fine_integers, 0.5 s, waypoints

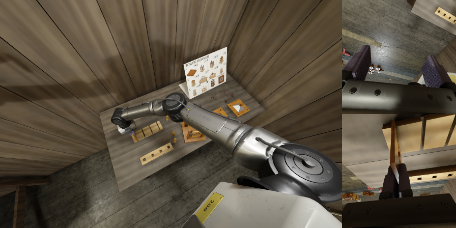R 553 6 923, -21 5 -98, -21 -98 0, 5. L 352 380 1466, 0 0 -100, 0 -100 0, 94. Base. Head -40 63. Camera 208 -41 1646, 35 -29 -89, -65 -76 0
55328,565,92327,-30790,3330,3424,494,35180,38030,146647,31412,-2,-5,9400,0,0,0,-7012,10979

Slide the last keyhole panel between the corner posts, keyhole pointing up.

54672,-405,97685,-30769,3470,3404,0,35182,38027,146649,31413,-3,-4,9400,2,10,0,-6997,10978
